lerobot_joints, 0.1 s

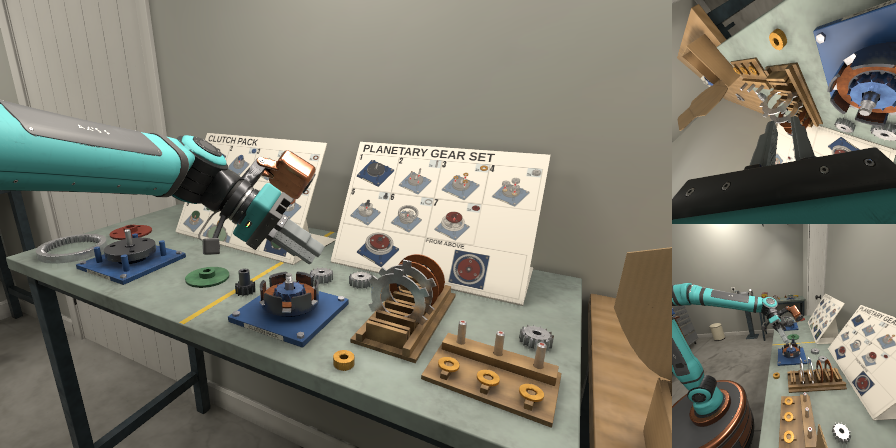R joints -10 -8 114 -56 68 37, 633 -73 146, 35 -72 -60, 28 69 -67, 20. Camera 104 -405 406, 83 45 -32, 47 -88 -1
{"j1.pos": -10.1, "j2.pos": -8.2, "j3.pos": 113.8, "j4.pos": -56.2, "j5.pos": 68.2, "j6.pos": 37.0, "grip.pos": 18}

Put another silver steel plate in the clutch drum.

{"j1.pos": -3.9, "j2.pos": -4.4, "j3.pos": 105.8, "j4.pos": -43.4, "j5.pos": 74.6, "j6.pos": 44.6, "grip.pos": 18}
